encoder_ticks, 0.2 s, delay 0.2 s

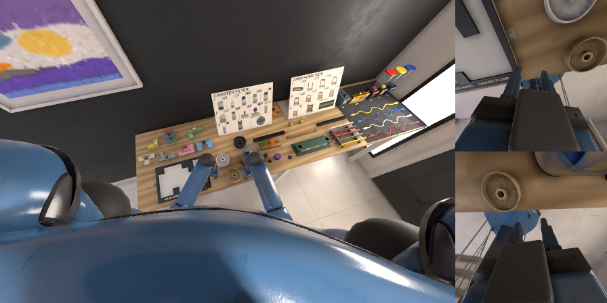R joints -24 -3 97 0 -94 -9, 385 -80 102, 0 0 -100, 54 -84 0, 40. L joints -16 -10 101 0 -91 15, 360 137 87, 0 0 -100, -1 -100 0, 40. Torso joints 791. Base. Camera 94 8 947, 46 6 -89, 13 -99 0
1776,2008,3156,2049,979,1945,40,1871,1931,3200,2050,1014,2220,40,791,0,0,2048

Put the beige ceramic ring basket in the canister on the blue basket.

1776,2009,3155,2049,979,1945,40,1872,1932,3199,2050,1014,2219,40,791,4,42,1890
